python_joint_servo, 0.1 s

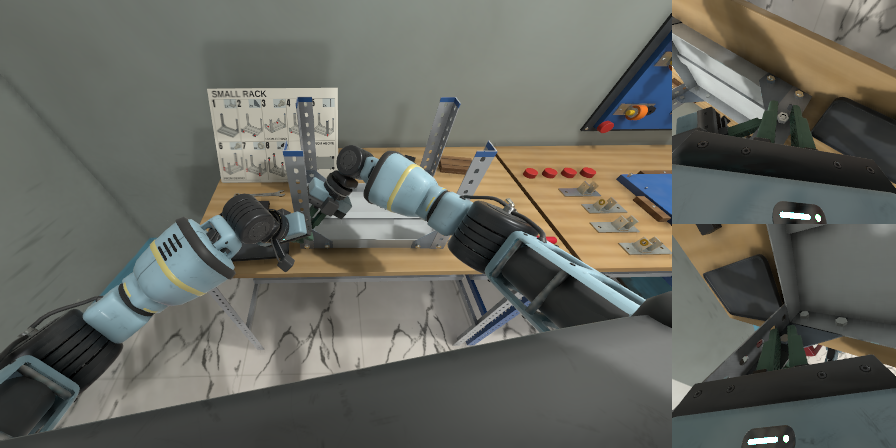R joints 81 12 -65 52 96 -74 -146, 577 -12 81, -13 62 -77, -14 -78 -61, 12. L joints 66 20 -61 92 47 -67 55, 543 -1 74, 36 -44 -82, 15 90 -42, 18. Torso joints 478. Base. Head -10 49. Camera 140 -13 577, 65 -11 -75, -17 -99 0
right.servo_j([1.408, 0.212, -1.135, 0.912, 1.676, -1.298, -2.543])
right.gripper.move(0.012)
left.servo_j([1.155, 0.345, -1.070, 1.614, 0.819, -1.167, 0.967])
left.gripper.move(0.018)
torso.move(0.478)
base.move(0.000, 0.000, 0.000)
head.move(-0.172, 0.850)

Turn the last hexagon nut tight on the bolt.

right.servo_j([1.407, 0.212, -1.135, 0.914, 1.677, -1.297, -2.542])
right.gripper.move(0.000)
left.servo_j([1.040, 0.405, -0.952, 1.597, 1.034, -0.936, 0.830])
head.move(-0.175, 0.850)
